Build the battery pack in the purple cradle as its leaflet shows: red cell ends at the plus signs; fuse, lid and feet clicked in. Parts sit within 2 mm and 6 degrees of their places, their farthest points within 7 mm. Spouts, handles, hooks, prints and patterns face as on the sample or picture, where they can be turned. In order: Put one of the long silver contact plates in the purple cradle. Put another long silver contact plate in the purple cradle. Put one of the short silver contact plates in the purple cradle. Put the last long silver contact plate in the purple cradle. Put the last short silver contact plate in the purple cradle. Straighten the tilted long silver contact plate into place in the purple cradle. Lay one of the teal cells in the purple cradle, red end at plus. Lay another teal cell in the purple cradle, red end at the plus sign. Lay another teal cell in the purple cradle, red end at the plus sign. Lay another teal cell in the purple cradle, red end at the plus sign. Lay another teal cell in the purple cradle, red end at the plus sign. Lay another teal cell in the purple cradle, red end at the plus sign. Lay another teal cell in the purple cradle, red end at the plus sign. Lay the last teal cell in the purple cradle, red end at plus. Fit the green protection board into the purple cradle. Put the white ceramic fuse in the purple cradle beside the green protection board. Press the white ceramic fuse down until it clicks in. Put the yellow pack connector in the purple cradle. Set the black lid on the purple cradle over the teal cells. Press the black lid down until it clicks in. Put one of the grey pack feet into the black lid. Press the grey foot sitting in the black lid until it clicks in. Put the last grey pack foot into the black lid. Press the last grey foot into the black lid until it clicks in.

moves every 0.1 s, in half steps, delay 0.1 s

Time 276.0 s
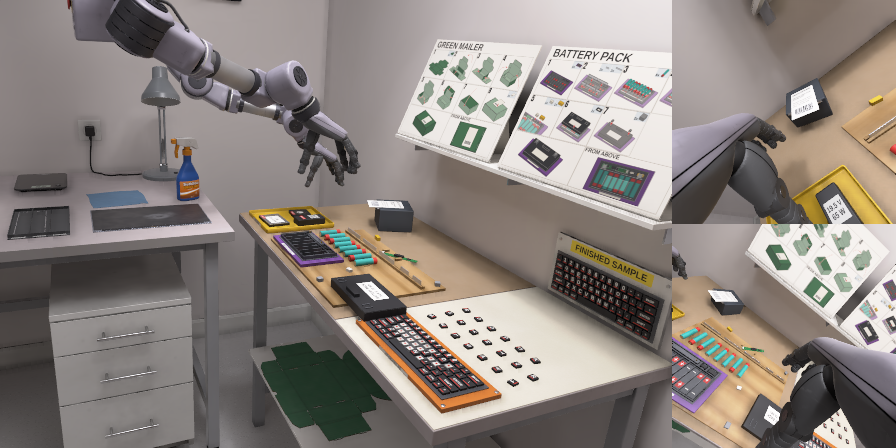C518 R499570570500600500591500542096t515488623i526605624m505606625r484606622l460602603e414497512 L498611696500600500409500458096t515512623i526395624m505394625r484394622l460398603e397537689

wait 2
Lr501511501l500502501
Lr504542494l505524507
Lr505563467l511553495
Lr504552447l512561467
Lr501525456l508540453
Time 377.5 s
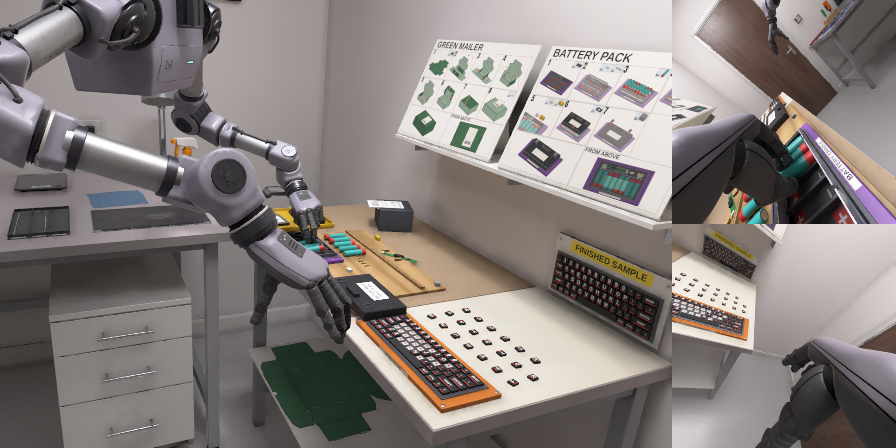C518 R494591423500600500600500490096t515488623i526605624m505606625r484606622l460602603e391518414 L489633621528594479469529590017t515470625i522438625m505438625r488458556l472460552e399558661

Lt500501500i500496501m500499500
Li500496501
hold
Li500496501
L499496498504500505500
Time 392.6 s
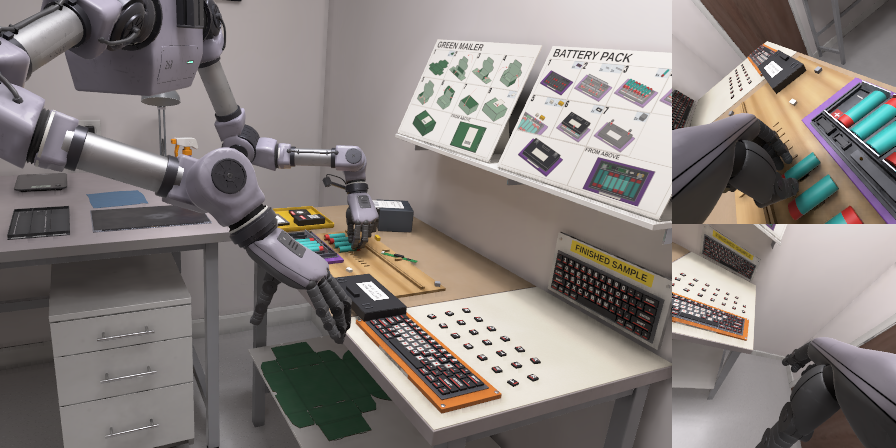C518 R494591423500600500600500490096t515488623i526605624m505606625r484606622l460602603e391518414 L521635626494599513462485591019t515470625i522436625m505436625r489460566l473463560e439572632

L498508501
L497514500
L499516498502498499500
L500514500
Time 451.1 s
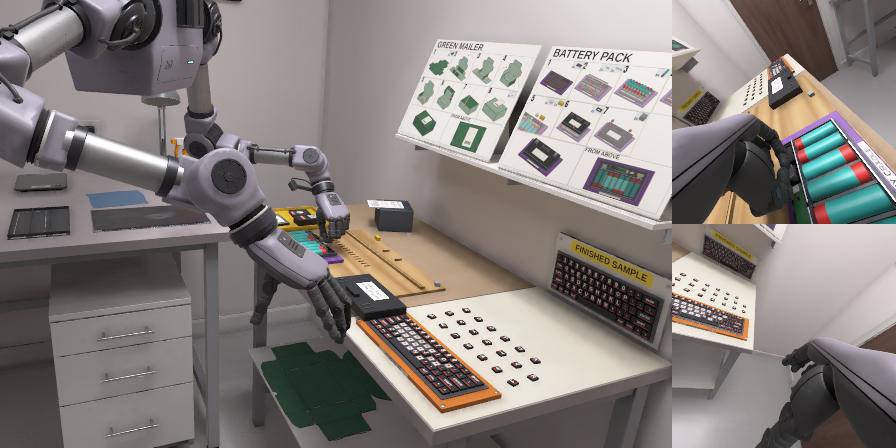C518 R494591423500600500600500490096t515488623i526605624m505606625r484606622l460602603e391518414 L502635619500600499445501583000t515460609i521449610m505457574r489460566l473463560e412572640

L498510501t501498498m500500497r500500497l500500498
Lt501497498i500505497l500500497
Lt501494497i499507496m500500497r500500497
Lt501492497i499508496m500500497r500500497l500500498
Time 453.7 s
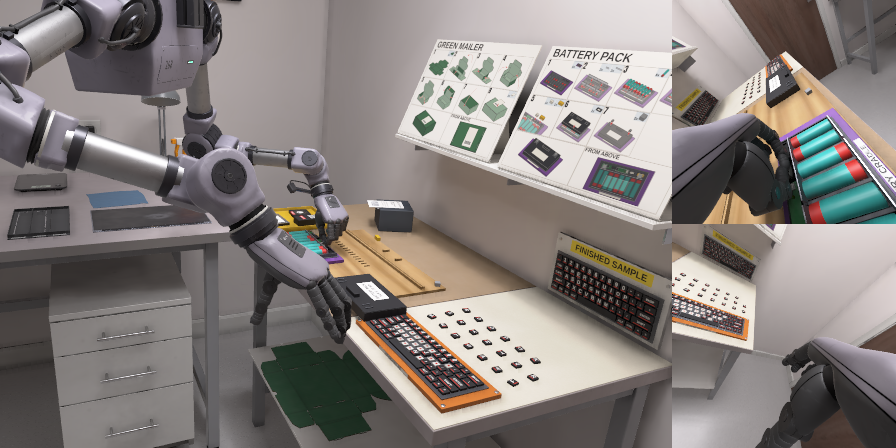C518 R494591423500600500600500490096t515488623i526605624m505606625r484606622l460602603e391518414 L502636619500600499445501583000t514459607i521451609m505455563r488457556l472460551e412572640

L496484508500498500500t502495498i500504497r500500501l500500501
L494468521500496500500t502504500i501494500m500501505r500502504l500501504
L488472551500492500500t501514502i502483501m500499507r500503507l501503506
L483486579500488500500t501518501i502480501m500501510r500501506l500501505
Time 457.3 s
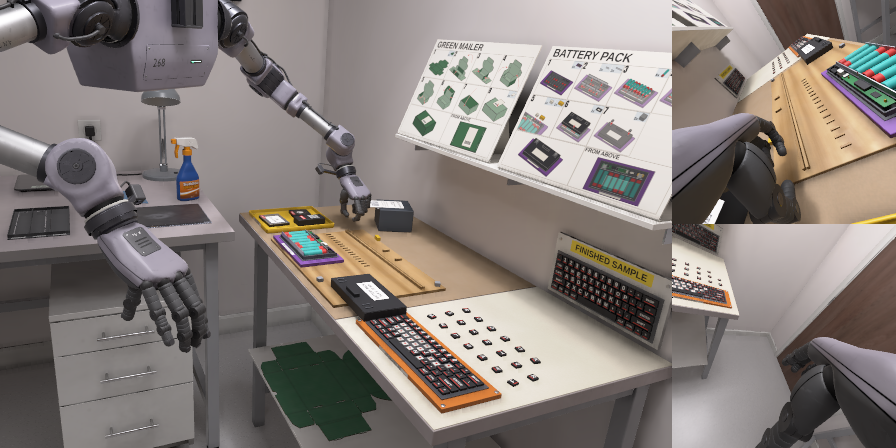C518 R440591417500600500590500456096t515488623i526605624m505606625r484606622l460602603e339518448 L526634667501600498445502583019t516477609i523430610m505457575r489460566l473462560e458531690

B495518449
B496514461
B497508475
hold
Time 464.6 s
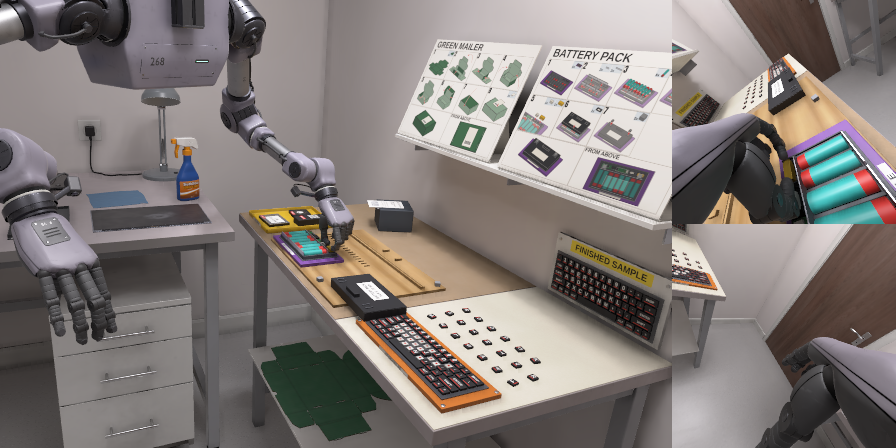C518 R419591420500600500582500443096t515488623i526605624m505606625r484606622l460602603e325518462 L506636611502600498444503583015t516476608i523435610m505456566r488459559l473461553e431557675

Lt500499500r500501504
hold
L500492500
L500478500m500500501l500500501
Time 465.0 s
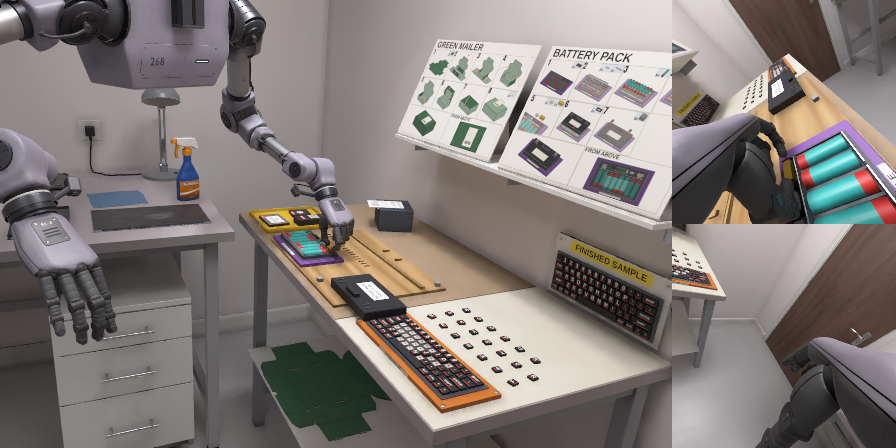C518 R419591420500600500582500443096t515488623i526605624m505606625r484606622l460602603e325518462 L506636611502600498444503583016t515475608i523433610m505457572r489460564l473463557e431557675

L500468500m500500502r500500501
L500468500l500500502
L500476500r500500501
Lr500500501
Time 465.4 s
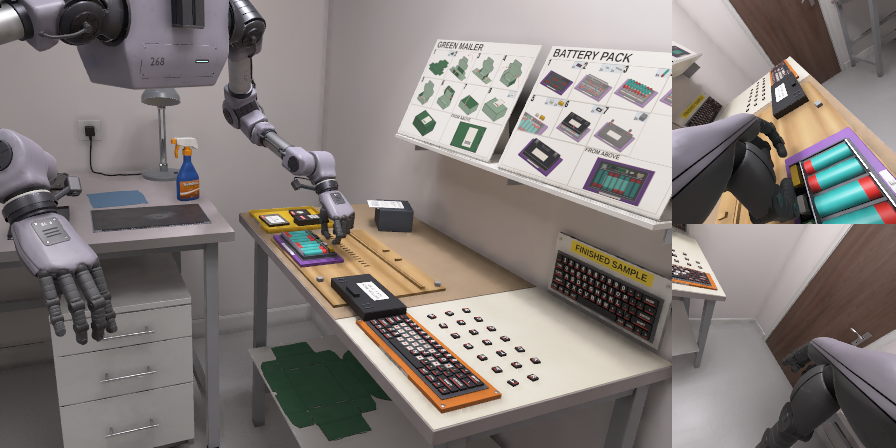C518 R419591420500600500582500443096t515488623i526605624m505606625r484606622l460602603e325518462 L506630611502600498444503583015t515475608i523433610m505457574r489460565l473463559e433553679

hold
hold
Lt500501502i500497501m500500501
Lt499512511i502482506m500495513r500500506l500500501
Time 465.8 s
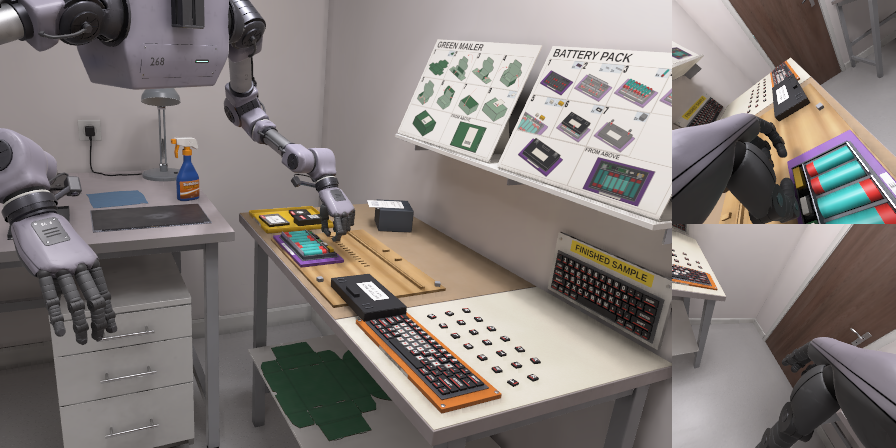C518 R419591420500600500582500443096t515488623i526605624m505606625r484606622l460602603e325518462 L506629611502600498444503583016t515475608i523432610m505457574r489460566l473463559e433553680

Lt499532514i504460505m500471535r500491528l500501514
Lt499551504i505446496m500432537r497452547l496478541
Lt501551488i505455489m500417517r493415532l487435538
Li503473488r493423512l482414508
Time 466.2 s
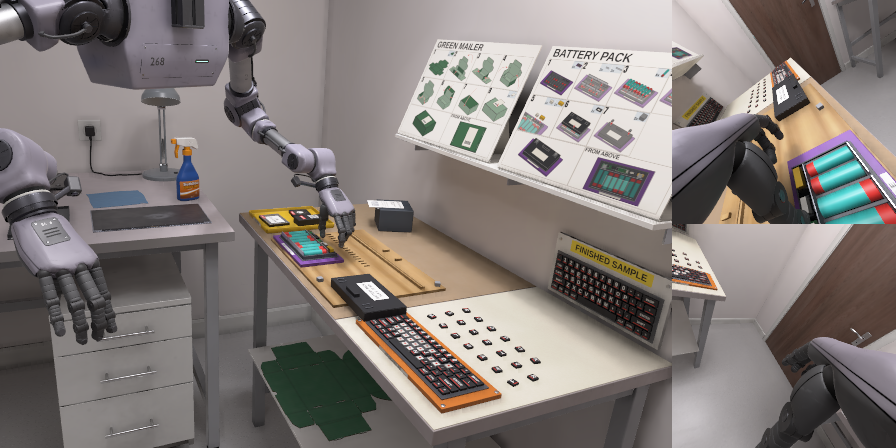C518 R419591420500600500582500443096t515488623i526605624m505606625r484606622l460602603e325518462 L506629611502600498444503583096t514522618i528379611m505398616r486420614l470444600e433553680

Lr496453492l485432483
Lt499517489m500490495r498480490
Ll498492490
hold
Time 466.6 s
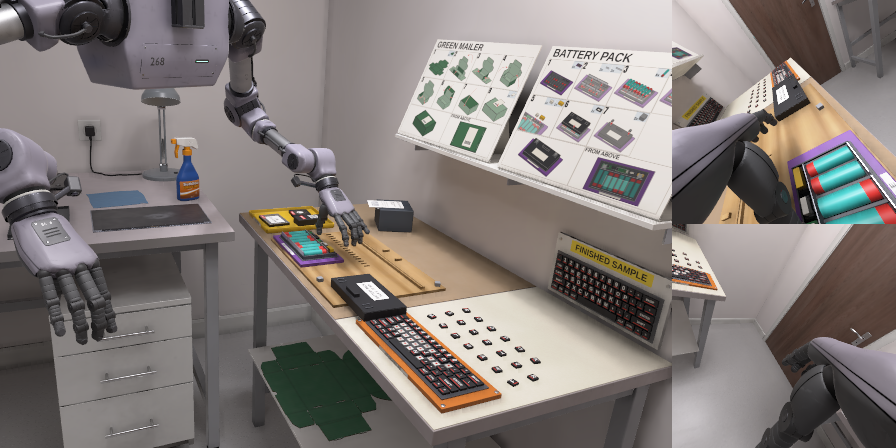C518 R419591420500600500582500443096t515488623i526605624m505606625r484606622l460602603e325518462 L506629611502600498444503583096t517522617i529368604m505367605r481369603l455376584e433553680

L502500493500506500500t498509496i500502502m500502502r500503503l501503504
L510500468500526500500t499490506i499505506m500506506r501508507l501505506
L521500441500548500500t500485509i499509508m500509508r501511509l502508508
L532500416500566500500t500488506i499511509m500511509r501511509l502509509
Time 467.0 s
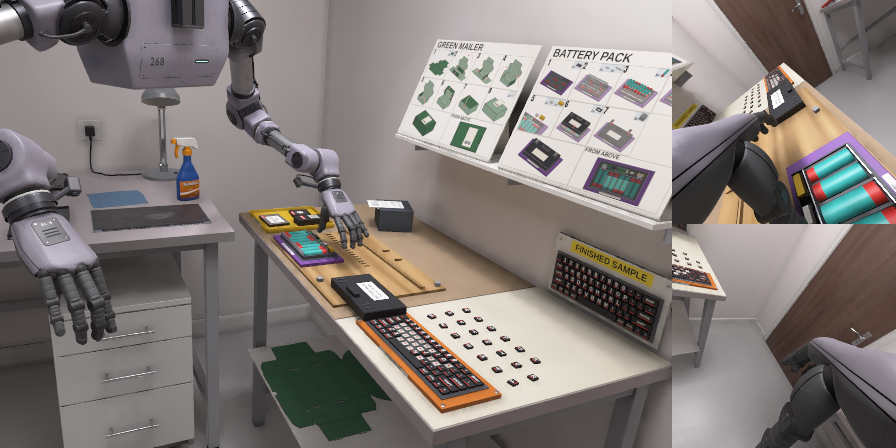C518 R419591420500600500582500443096t515488623i526605624m505606625r484606622l460602603e325518462 L508629605501600498460503592096t515527616i528373609m505372610r482375609l457382590e438557675

L533500405499576498500t500493503i499511509m500511509r501511508l502510509
L534498397499582498500i499511508m500512508r500504504l501503503
L534498397500582500500t500505498i500499499m500500499r500502501
L535498398498582501500t500507498i500499499m500500499r500501500l500501500
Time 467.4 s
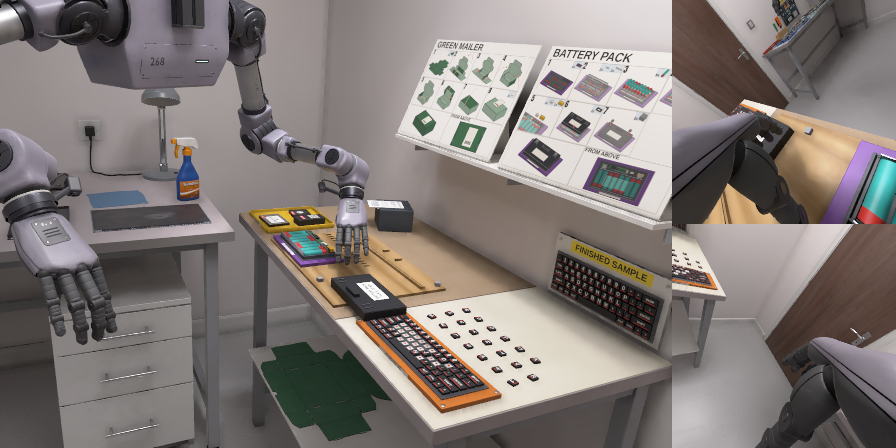C518 R419591420500600500582500443096t515488623i526605624m505606625r484606622l460602603e325518463 L515629585501600497516503599096t515521619i527385618m505384619r483383616l458389597e453572651

L536498397498584501500i500503502m500502502r500504502l501503502
L535500398499582498500t500499499i500504503m500503503
L532500401499580498500t500497500i499505503m500504503
L530500402500576500500m500502501
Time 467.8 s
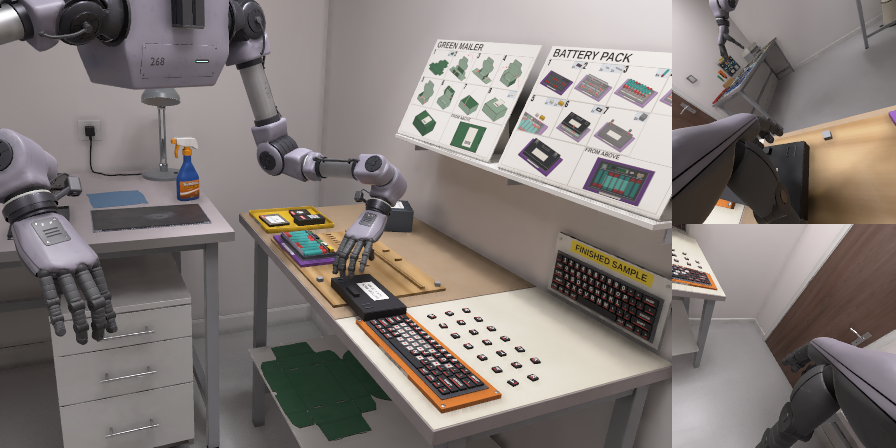C518 R419591420500600500582500443096t515488623i526605624m505606625r484606622l460602603e325518463 L522630563499600495570504572096t515523618i527386619m505385620r483387617l459391598e470574614

L528500412500568500500t500497501i500502501m500502501
L520508434500552500500t500497502
L512514461502532499500t500499500i500499499r500499500
L504512486502514499500i500499500r500500501
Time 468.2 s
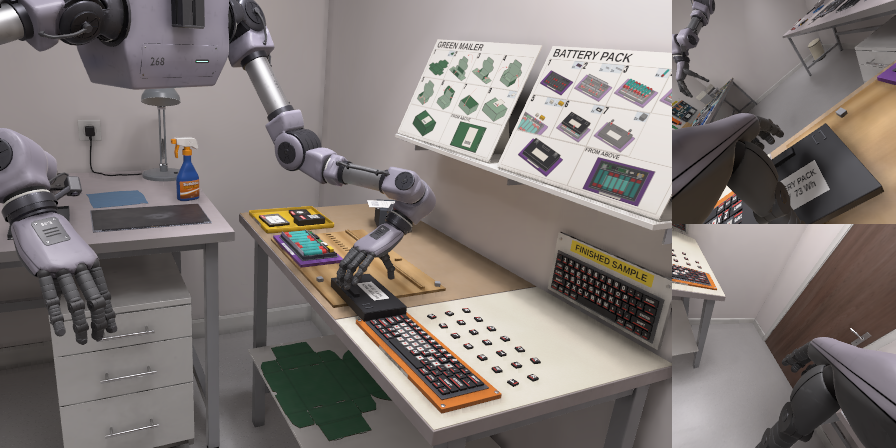C518 R419591420500600500582500443096t515488623i526605624m505606625r484606622l460602603e325518462 L526631549497600496592504540096t515520619i527388620m505387621r483387617l459392598e483563590

Lt500499500r500499500
L498502501500500500500i500501501r500501500
L500500500
hold
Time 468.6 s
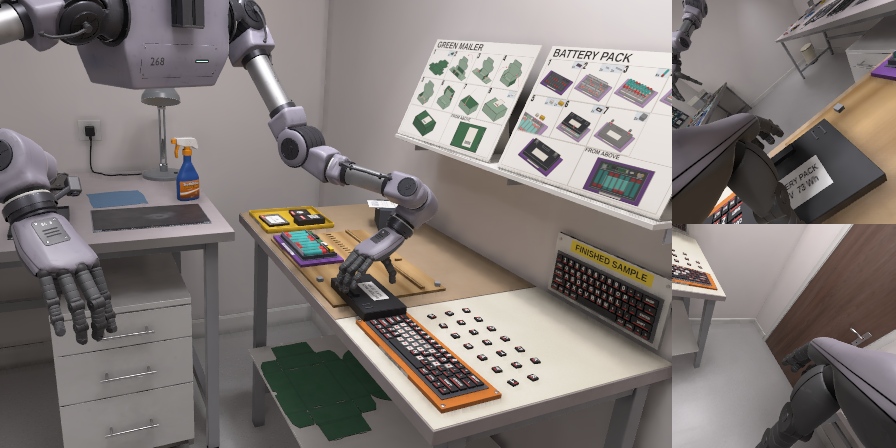C518 R419591420500600500582500443096t515488623i526605624m505606625r484606622l460602603e325518462 L527632548498600496592504538096t516519619i527387620m505387621r483387618l459392598e484562589

L500504500
L500518500502498499500
L502530499
L502532496
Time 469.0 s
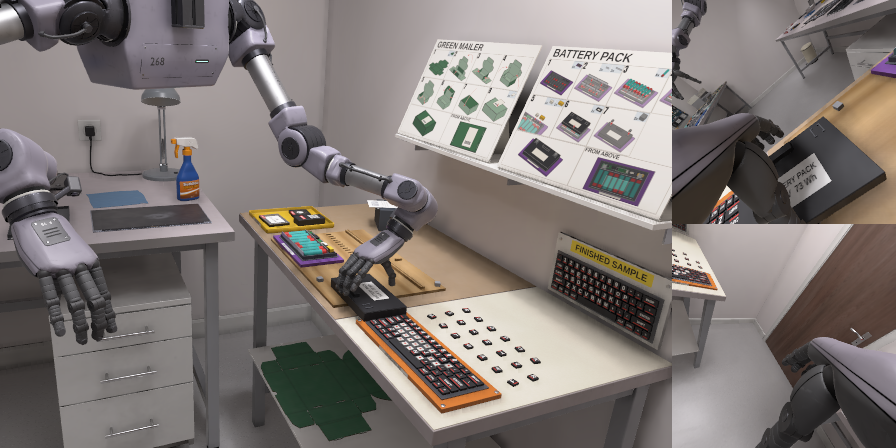C518 R419591420500600500582500443096t515488623i526605624m505606625r484606622l460602603e325518462 L527635548498600497592503539096t516519619i527387620m505387621r483387618l459392598e485561588

L502524499
L500514500
hold
hold
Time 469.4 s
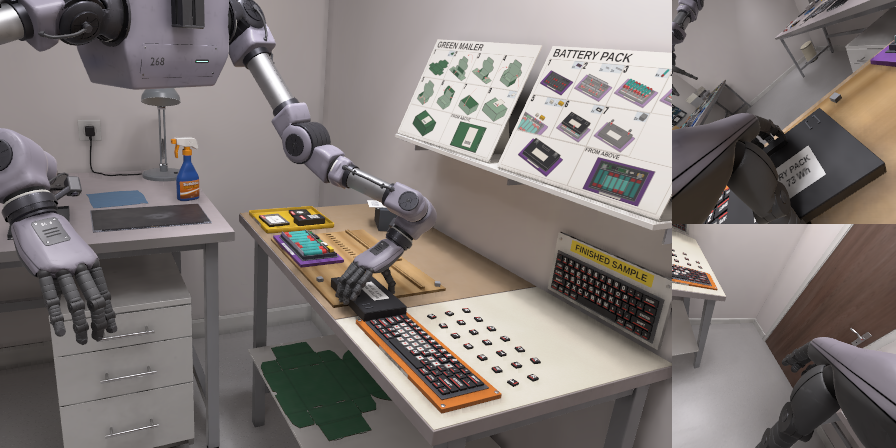C518 R419591420500600500582500443096t515488623i526605624m505606625r484606622l460602603e325518462 L527639548498600497592503539096t516519619i527387620m505387621r483387618l459392598e486559587

hold
Lt500497502i500504502m500504502r500503502l501504503
Lt500494504i499507504m500507504r501507504l501507505
Lt499491505i499510505m500510504r501510504l502508506
Li500503502m500501501r501506502l501504503
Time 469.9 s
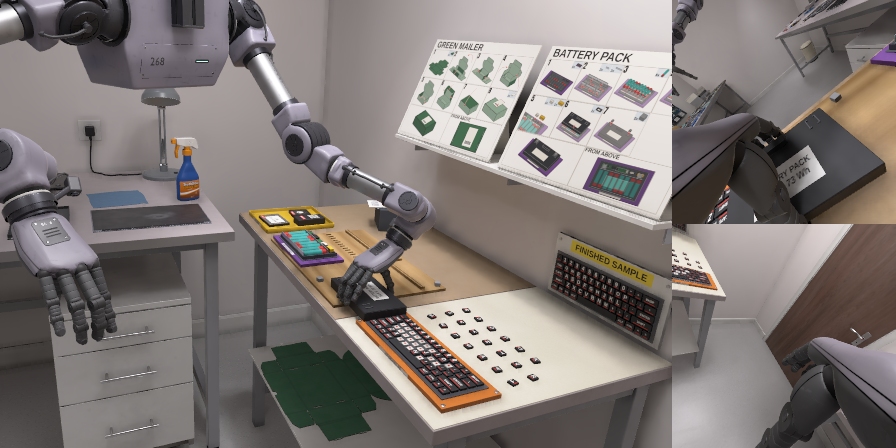C518 R419591420500600500582500443096t515488623i526605624m505606625r484606622l460602603e325518462 L527639548498600497592503539096t515515622i526392623m505393625r484393621l460397603e486559587

Lt500490502i500506502m500501500r500504501l501503502
hold
Lt501490503i499508503m500503501l500502501
Lt500490503i499508503m500503501r500503501
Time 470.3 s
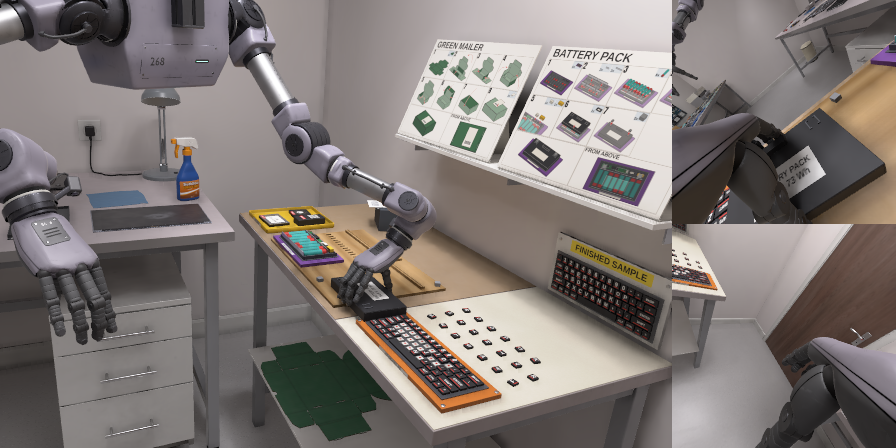C518 R419591420500600500582500443096t515488623i526605624m505606625r484606622l460602603e325518462 L527638548498600497592503539096t515512622i526392624m505394625r484395621l461400605e486559587

L500498500t500490503i499509503
L500498500t500487503i499510503
L500492500t501485503m500502500
L500482500t501484504i499510503
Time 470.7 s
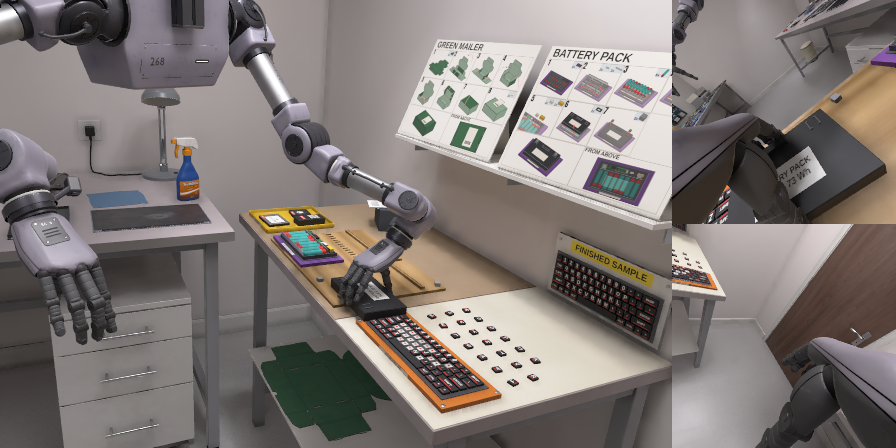C518 R419591420500600500582500443096t515488623i526605624m505606625r484606622l460602603e325518462 L527638548498600497592503539096t515513623i526393624m505395625r484395622l461401605e486560587

L498468501501498502500
L498454504503492500500t501483504i499511503m500504501
L492448522502474499500t501481504
L481450542500452500500t501480504i499512504
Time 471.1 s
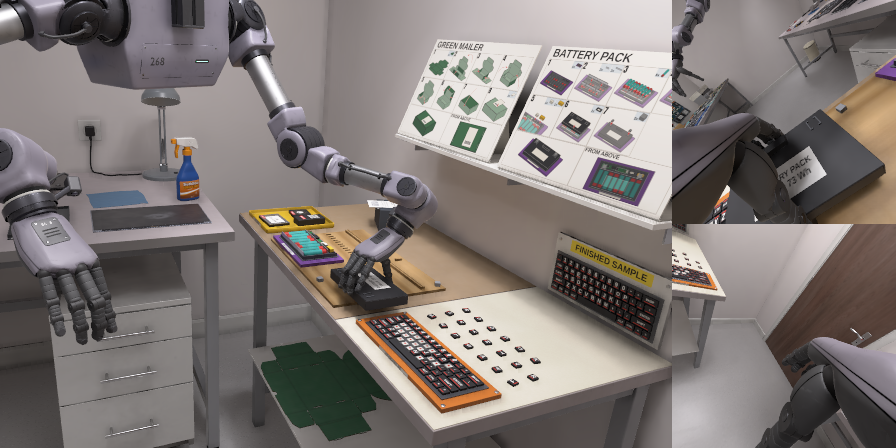C518 R419591420500600500582500443096t515488623i526605624m505606625r484606622l460602603e325518462 L526629549499600497588502547096t515513623i526393624m505395625r484395622l461401605e480565593

L470468561501432502500t501479504i499512504r500504501
L465486568503420503500t501478504i499514504m500505501r500504501
L464498569501416504500
L462500570500416503500t500477504m500507501r500505501
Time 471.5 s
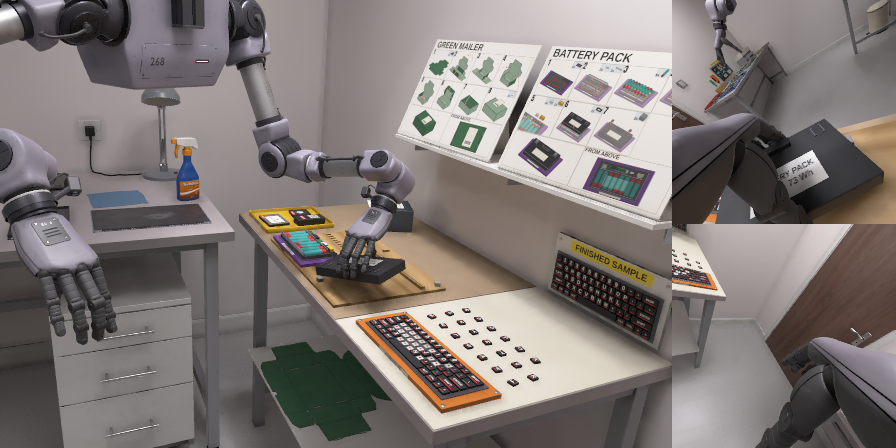C518 R419591420500600500582500443096t515488623i526605624m505606625r484606622l460602603e325518462 L520624563499600499552502586096t515512623i526395625m505395626r484395622l461401605e465576619

L462500570500416503500t501475504m500506500r500505501
L464500569498418501500t501473504i499513503m500506500r500505501
L465500568498418501500
L465502571500416503500t501471504i499513503m500507500l500501501
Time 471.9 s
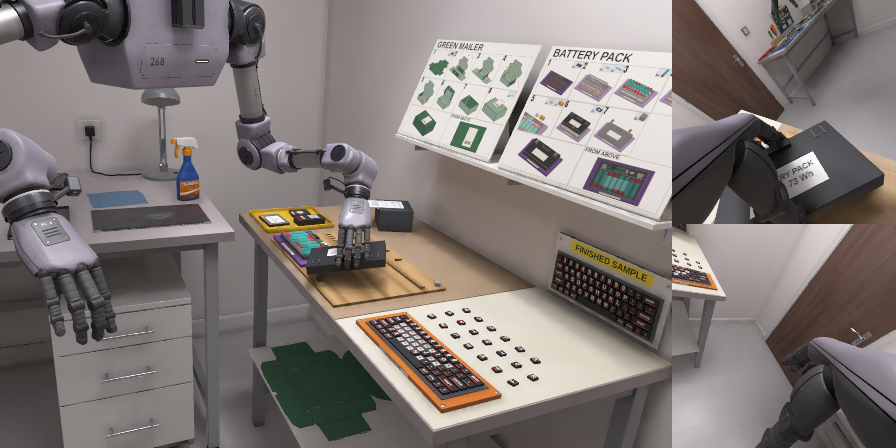C518 R419591420500600500582500443096t515488623i526605624m505606625r484606622l460602603e325518462 L512624578499600497493502600096t515511623i526396625m505395626r484395622l461401605e445575645

L465502568500416503500
L465502571498416501500t501473504i500508502m500508501r500506501l500502501
L465502571498416501500
L465502571500416500500t501474504i500507502r500506501
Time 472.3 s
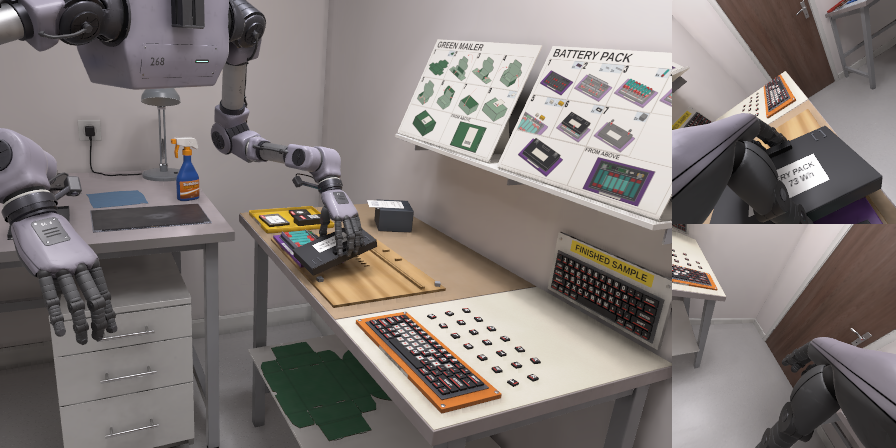C518 R419591420500600500582500443096t515488623i526605624m505606625r484606622l460602603e325518462 L504624592498600495437503577096t516511623i525399626m505395626r484395622l461402605e423568657

L464502569500416500500
L463504568500416500500t500473504i500508502m500509501r500507502
L464504572500414500500
L464504569501416502500
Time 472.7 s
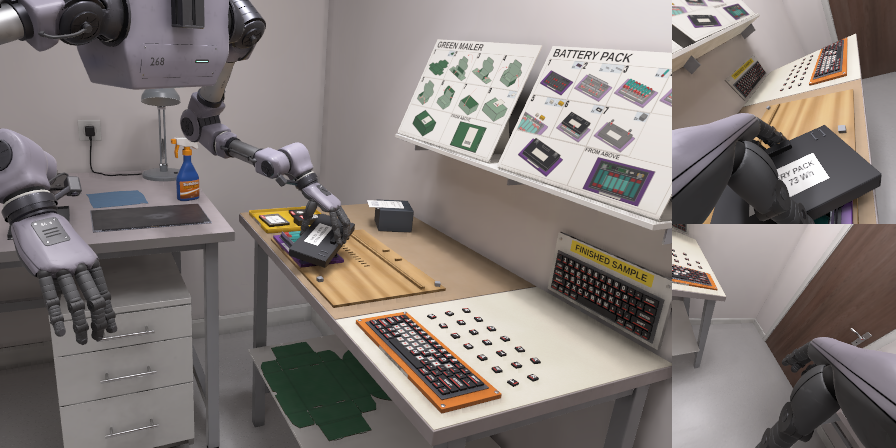C518 R419591420500600500582500443096t515488623i526605624m505606625r484606622l460602603e325518462 L497624607501600493404503526096t516510624i526398626m505394626r484394622l461402605e403561654

L464504569500416500500t499474503i500509502r500507502
L465504568500416500500i501509502m500510501r500507502
L471512556500434500500i501509502r500507502
L481520539500452500500t499476503i501508502m500511501r500508502l500502501
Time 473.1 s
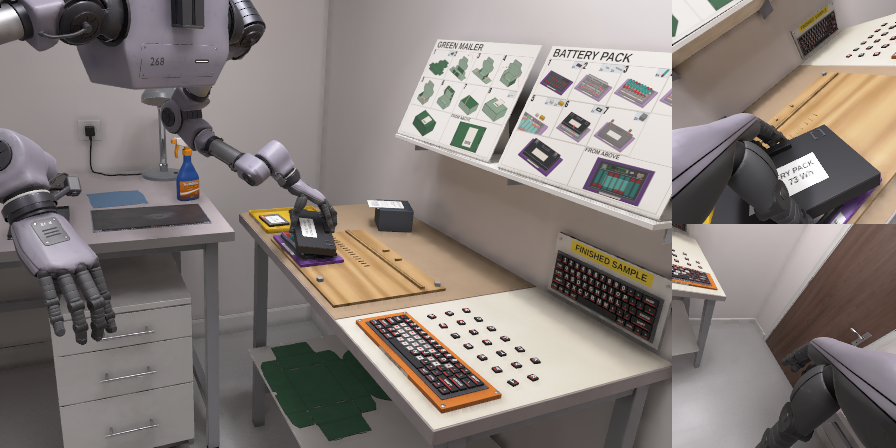C518 R419591420500600500582500443096t515488623i526605624m505606625r484606622l460602603e325518462 L490624620505600493404503471096t516509624i526398626m505394626r484394622l461402605e393557651

L489518525503472500500t498478503i501508502m500511501r500508502l500499500
L495510509503488500500t498479503i501507502r500508502
Lt500477503i500515503m500511500r500499500l500499500
L500500500501500502500t501479503i500514503m500510500l501502501
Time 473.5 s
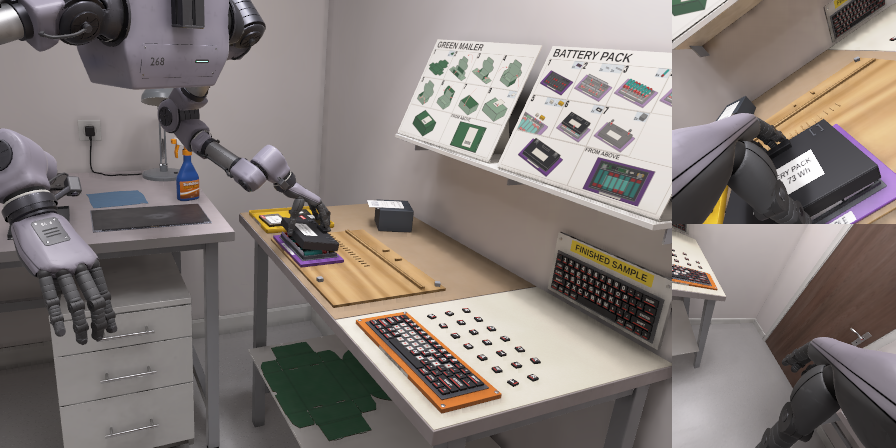C518 R419591420500600500582500443096t515488623i526605624m505606625r484606622l460602603e325518462 L489627623506600494409503458094t514506625i526397625m505398626r484397623l461403606e393557650

Li500514503
Lt502480503i500511502m500508500
Lt502483503i500510502m499507500
L497502497503498487500t502484503i500509502r500500499
